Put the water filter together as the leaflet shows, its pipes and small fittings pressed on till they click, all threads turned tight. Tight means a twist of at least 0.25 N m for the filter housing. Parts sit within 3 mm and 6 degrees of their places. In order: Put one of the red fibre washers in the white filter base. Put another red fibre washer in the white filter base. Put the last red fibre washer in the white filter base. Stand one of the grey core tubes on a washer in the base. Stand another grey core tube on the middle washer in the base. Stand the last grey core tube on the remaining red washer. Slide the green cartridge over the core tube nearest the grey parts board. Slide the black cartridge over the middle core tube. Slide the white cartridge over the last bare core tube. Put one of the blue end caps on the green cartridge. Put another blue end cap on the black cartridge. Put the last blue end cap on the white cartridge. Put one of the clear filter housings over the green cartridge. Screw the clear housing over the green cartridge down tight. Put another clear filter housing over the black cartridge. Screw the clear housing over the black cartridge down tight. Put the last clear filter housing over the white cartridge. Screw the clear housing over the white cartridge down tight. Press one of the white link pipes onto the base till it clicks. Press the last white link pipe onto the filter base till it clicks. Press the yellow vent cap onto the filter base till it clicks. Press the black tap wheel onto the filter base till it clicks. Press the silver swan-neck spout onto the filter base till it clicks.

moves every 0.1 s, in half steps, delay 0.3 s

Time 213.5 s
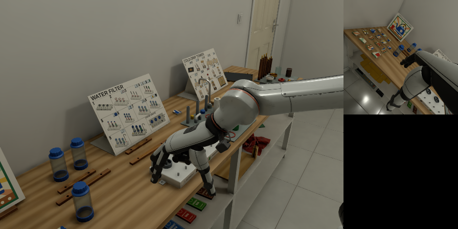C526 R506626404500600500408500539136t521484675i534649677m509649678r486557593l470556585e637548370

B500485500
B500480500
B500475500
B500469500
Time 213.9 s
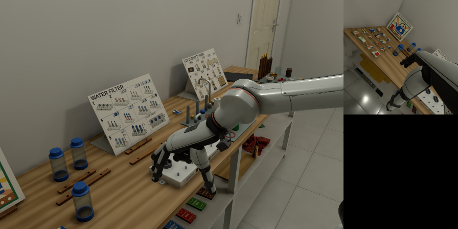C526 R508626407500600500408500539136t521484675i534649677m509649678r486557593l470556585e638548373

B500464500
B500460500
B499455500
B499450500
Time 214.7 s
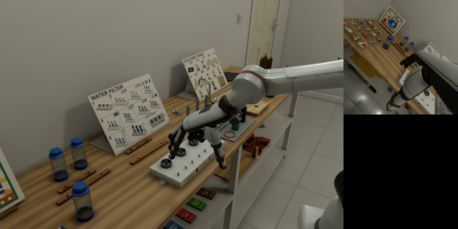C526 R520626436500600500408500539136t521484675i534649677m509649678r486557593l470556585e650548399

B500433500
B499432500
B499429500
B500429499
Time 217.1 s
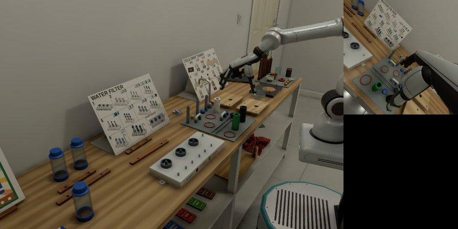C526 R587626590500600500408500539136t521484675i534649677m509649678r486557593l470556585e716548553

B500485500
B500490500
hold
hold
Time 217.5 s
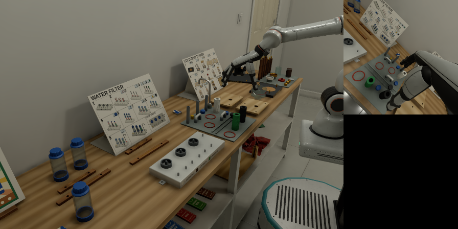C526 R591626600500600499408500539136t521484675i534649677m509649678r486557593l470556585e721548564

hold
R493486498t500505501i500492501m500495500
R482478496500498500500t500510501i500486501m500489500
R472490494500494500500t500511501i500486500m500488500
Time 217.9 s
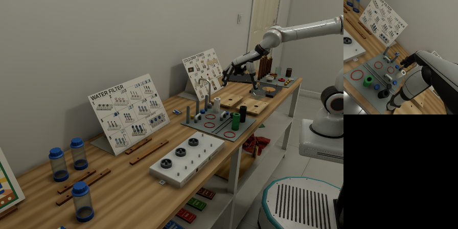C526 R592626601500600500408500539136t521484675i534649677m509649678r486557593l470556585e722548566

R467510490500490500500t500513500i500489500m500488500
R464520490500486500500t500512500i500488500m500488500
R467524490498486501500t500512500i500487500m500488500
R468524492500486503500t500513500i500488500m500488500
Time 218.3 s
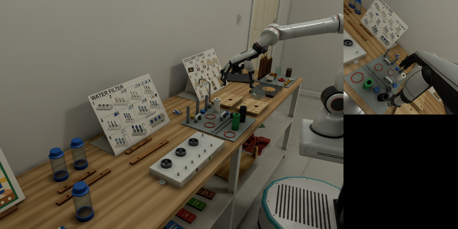C526 R587624600501600500407501537119t522495677i534633678m509638678r486557593l470556585e719548567

R468522492500484503500t500512500i500489500m500488500
R468524492498482501500t500511500i500495500m500488500
R468524492498482501500t500503500i500496500m500495500
R468524492500484503500t500503500i500498500m500496500
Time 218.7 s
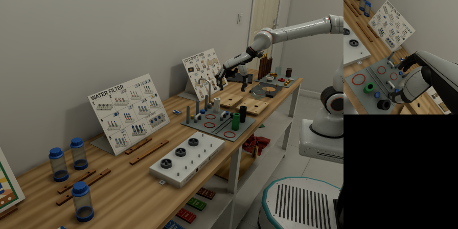C526 R579629597501600500403501526088t522511677i534618678m509622678r486557593l470556585e711547569

R468524492500484503500
R471524492500482503500t500514499i499493500m500492499r500501498l500500497
R471522492500482503500t500501500i500499500m500499500r500501500l501500500
R471524492498482501500t500499500i500501500r500500501l500500501
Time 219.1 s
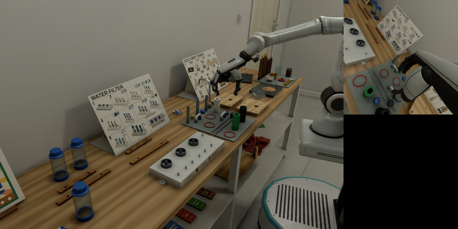C526 R572635595501600500401501513074t522518677i534613678m509614678r486557593l470556585e703547571

R471526492498484501500
R474528492500484503500
R477528493500482503500
R475528494498484501500
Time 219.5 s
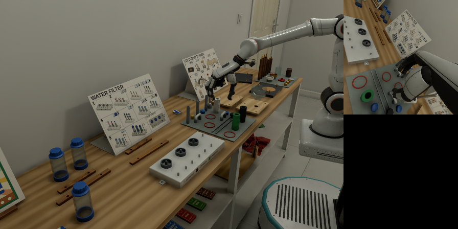C526 R565640593501600500400501499069t521522676i534611678m509611678r486557594l470555585e694547574

R475532494498484501500
R477534493500486503500
R478534494500486503500
R482534496498488501500
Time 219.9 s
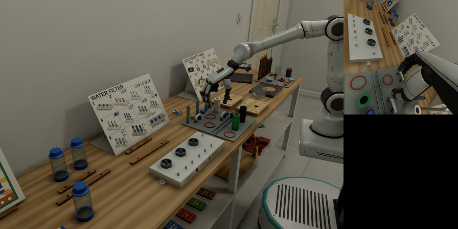C526 R559647591501600500401501486070t521521676i534612678m509612678r486557594l469556585e686549576

R485536497498490501500
R488538497500494503500
R490540497500496503500
R495538496
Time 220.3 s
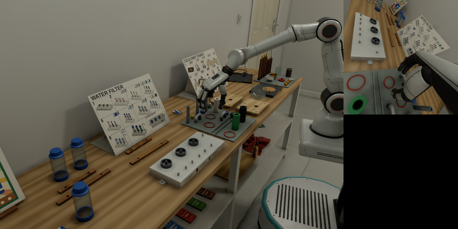C526 R554655590501600500403501476070t521521676i534612678m509612678r486557594l469556585e678551578

R496538498
R499536498
R502532499
R503516500
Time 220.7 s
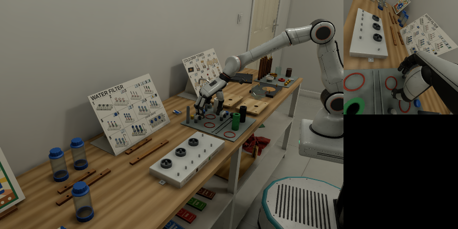C526 R552664589500600500404500473070t521521676i534612678m509612678r486557594l469556585e672554580

hold
R503498500
hold
hold
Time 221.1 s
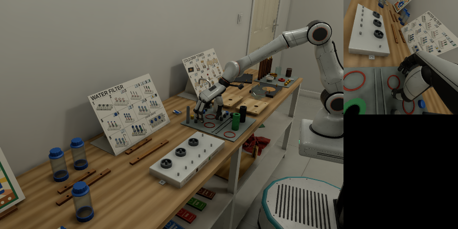C526 R551669589500600500404500473070t521521676i534612678m509612678r486557594l469556585e669555581

hold
hold
R506496501
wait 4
R502504499
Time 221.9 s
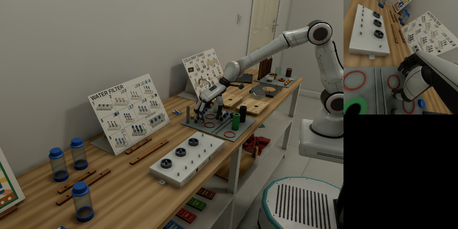C526 R552669589500600500404500473070t521521676i534612678m509612678r486557594l469556585e669555580

R503508498
R503510498
R503506500
R503508500
R503508500
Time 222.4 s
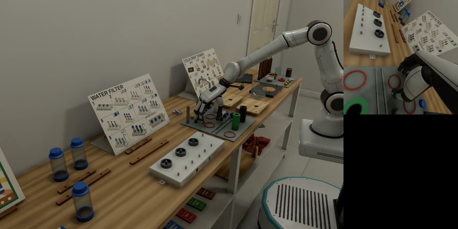C526 R552670589500600500404500473070t521521676i534612678m509612678r486557594l469556585e669555581

R502508499
R503506500
R503508500
R503508500
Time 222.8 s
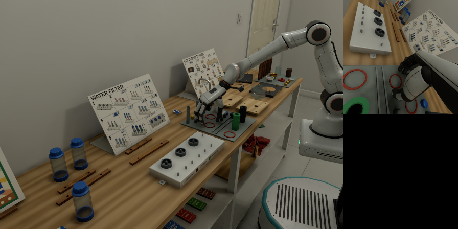C526 R552673589500600500404500473070t521521676i534612678m509612678r486557594l469556585e668555581

R503508500
R503508500
R503508500
R502506499
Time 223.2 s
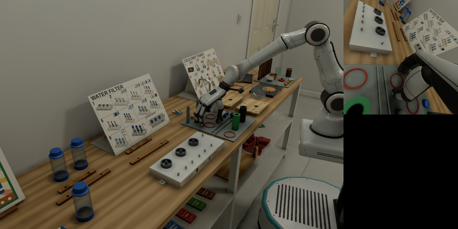C526 R552675588500600500404500473070t521521676i534612678m509612678r486557594l469556585e667556581

R503498500
hold
hold
hold
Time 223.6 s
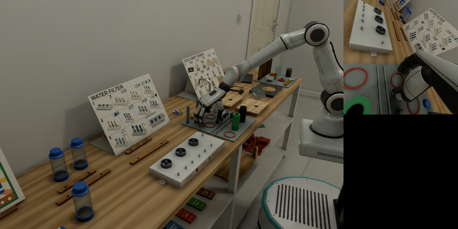C526 R552676589500600500404500473070t521520676i534612678m509612678r486557594l469556585e666556581

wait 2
Rt500505500i500496500m500495500
Ri500495500
Rt500505500i500495500m500495500
Rt500504500i500495500m500495500
Rt500504500i500495500m500495500
Rt500504500i500495500m500495500
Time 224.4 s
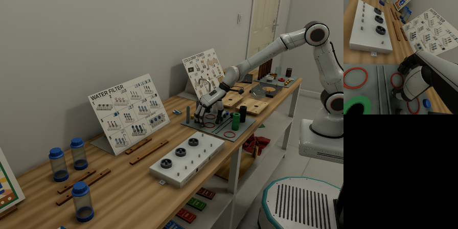C526 R552676589500600500404500473064t521523676i534609678m509608678r486557594l469556585e667556581

Rt500504500i500495500m500495500
Rt500504500i500495500m500495500
Rt500504500i500495500m500495500
Rt500504500i500495500m500495500
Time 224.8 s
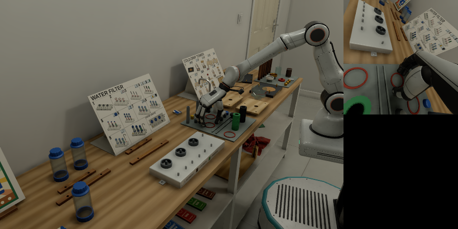C526 R552676589500600500404500473054t522527677i534603678m509602678r486557594l469556585e667556581

Rt499500500i500495500m500495500
Rt500502500i500499500m500499500
Rt500509498i499497499m500497498r500501497l501500498
Rt501517497i499495498m500494497r500500496l501501496
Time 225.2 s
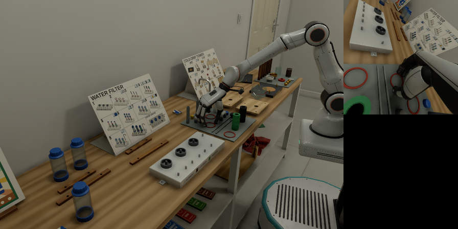C526 R552676589500600500404500473045t522530677i534597678m509597678r486557594l469556585e667556581

Rt501520496i499491498m500491497r500500496
Rr500500496l501501496
Rr500500496l501501496
Rr500500496
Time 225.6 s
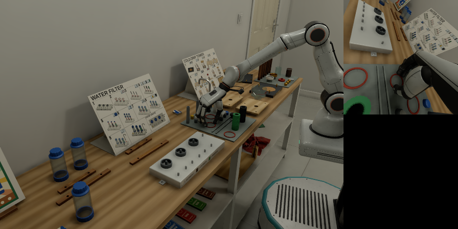C526 R552675589500600500404500473037t521535676i533592677m509596678r486557591l470556582e667556581

Rr500501496l500501497
R503494500r500501496l500501497
R502480499
R496464488r499501496l500501497
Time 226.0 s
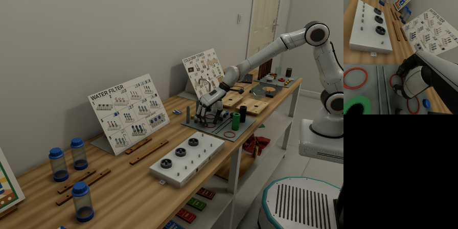C526 R552675589500600500404500473037t521535676i533591677m509595678r486557586l470557578e667556581

R486454468
R473454445
R460462419r500502499l500501499
R449466398
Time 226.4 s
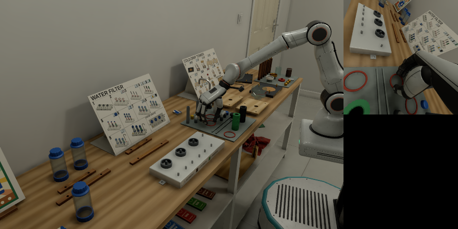C526 R551671587500600500404500473037t521536676i533591677m509596678r486558581l469559574e668555580

R446468388500500500500
R446466388r499502499
R447466389
R450468392
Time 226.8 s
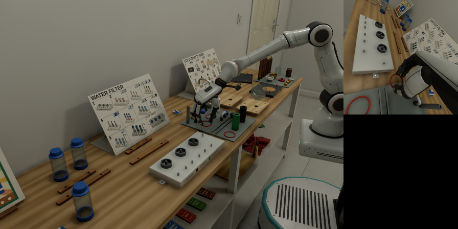C526 R542663568501600500404501474037t521536676i533591677m509596678r486560580l469560573e666556575

R454472401
R461482417
R471500436
R480516455
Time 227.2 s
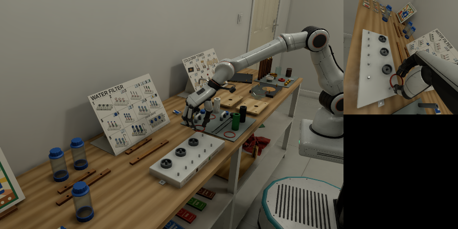C526 R530656544501600501404501474037t521536676i533591677m509596678r485561579l469560573e659560568

R490528477
R499526496
R502512503
hold
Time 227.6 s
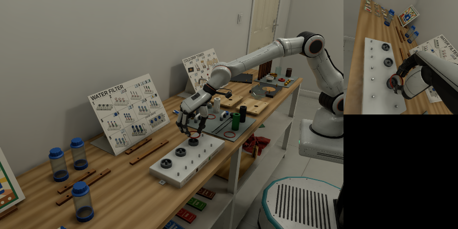C526 R524658531501600501404501474037t521536676i533591677m509596678r485561579l469560573e652564562

hold
hold
hold
hold
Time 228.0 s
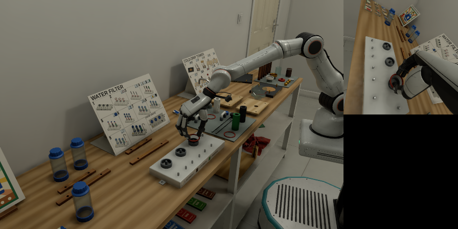C526 R524660531500600500404500474037t521536676i533591677m509596678r485561579l469560573e651565562

R502500503
R502504503
R504508502
R503508500
R503506500
R502506503
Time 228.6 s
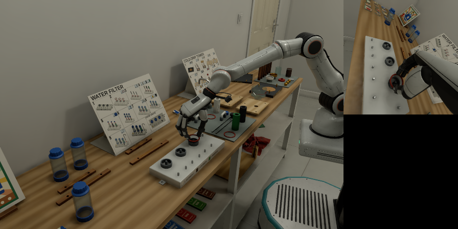C526 R524661531500600500404500474037t521536676i533591677m509596678r485561579l469560573e651565562

R502506503
R502508503
R503508500
R503506500
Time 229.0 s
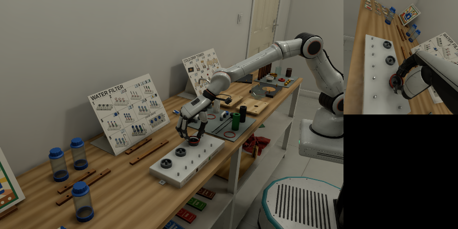C526 R524664531500600500404500474037t521536676i533591677m509596678r485561579l469560573e651566562

R503496500
hold
hold
hold
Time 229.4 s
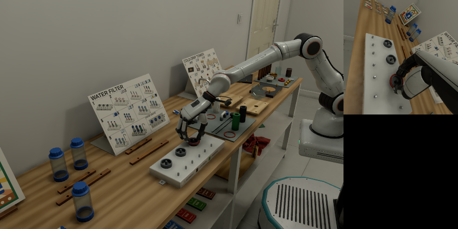C526 R524666531500600500404500474037t521536676i533591677m509596678r485561579l469560573e650566562

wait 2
R503492500
R503488500
R501486502
R501488502
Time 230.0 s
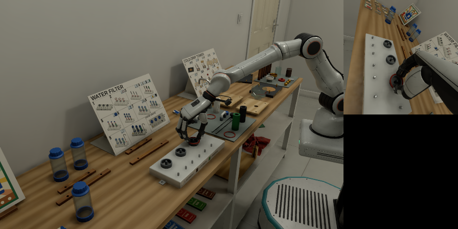C526 R524665531500600500404500474037t521536676i533591677m509596678r485561579l469560573e650566562

hold
hold
hold
hold
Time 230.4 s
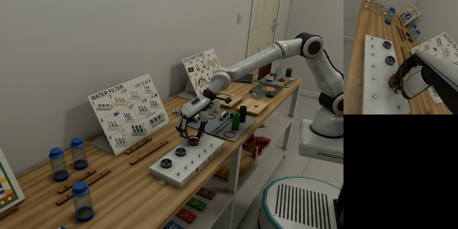C526 R524663531500600500404500474037t521536676i533591677m509596678r485561579l469560573e651566562

R503496500
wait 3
R503500500
R503504500
R504508499
R503508500
R503506500
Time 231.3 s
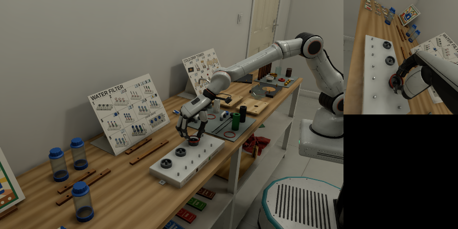C526 R524663531500600500404500474037t521536676i533591677m509596678r485561579l469560573e651565562

R504506502
R504506502
hold
hold
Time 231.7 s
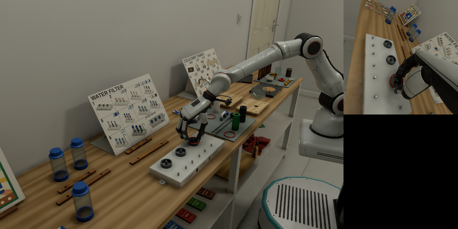C526 R524665531500600500404500474037t521536676i533591677m509596678r485561579l469560573e650566562

hold
Rt501513497i499497499m500493497r500500501l501499500
Rt501505499i500504500m500499499r500499502l502497503
Rt500495500i500511500m500507499r500498507l502496509
Rt500492501i501513501m500509500r500497508l501497510
Rt500490501m500509500
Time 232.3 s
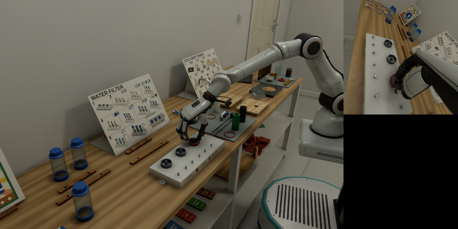C526 R525666531500600500404500474037t521536676i533591677m509596678r485561580l469560573e650566562

Rm500504501r500500503l500500504
Rt500498500i500501500m500501500r500500503
Rr500500503
Rt500501500r500500503
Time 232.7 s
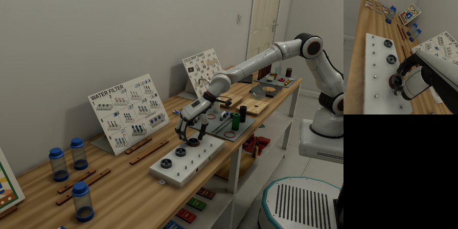C526 R525666531500600500404500474054t521529677i534604678m509604678r486558588l470556582e650566562

Rr500500502
Rr500499502
hold
hold
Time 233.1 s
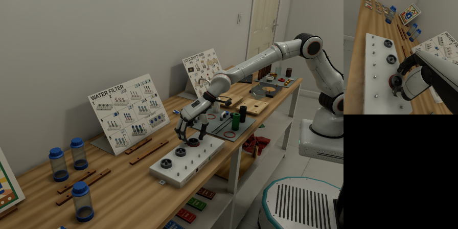C526 R525666531500600500404500474056t521528677i534605678m509605678r486557593l469556584e650566562

R504476502t500497500i500503500m500503500
R511456507
R534454521
R564470537
R585482551
R597494559
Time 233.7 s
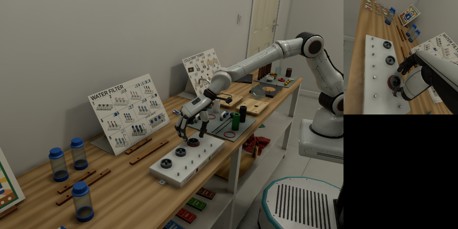C526 R525661532500600500404500474060t521526677i534607678m509608678r486557594l469556584e652564562

R605502563
R606502562
R603502562
R598504561
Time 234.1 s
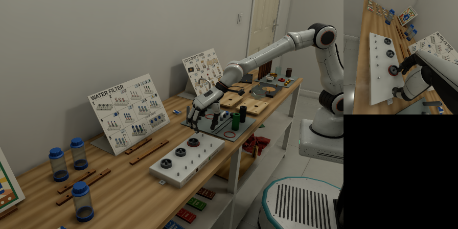C526 R542657542499600500403499474062t521525677i534608678m509608678r486557594l469556584e668555567

R587512554
R571524543
R552538531
R530546520
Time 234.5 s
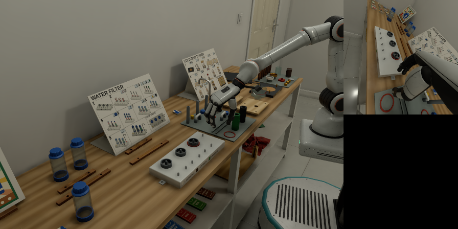C526 R563658555498600500404498474062t521525677i534608678m509608678r486557594l469556584e687548571

R516542511
R506534505
R501518502
hold
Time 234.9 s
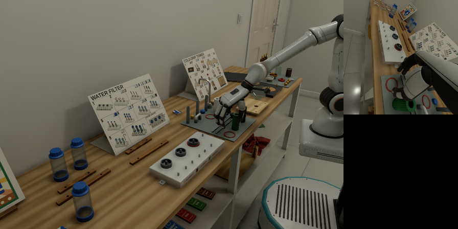C526 R574665562499600500404499474062t521525677i534608678m509608678r486557594l469556584e693547572

hold
hold
hold
hold
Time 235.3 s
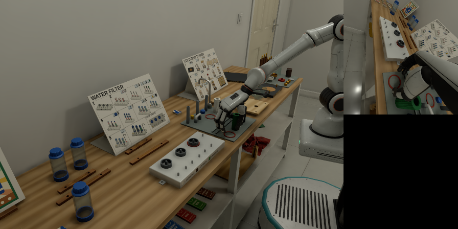C526 R575670563500600500404500474062t521525677i534608678m509608678r486557594l469556584e690548572

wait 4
R500512500
R499524498
R500526500
R503518500
R503510500
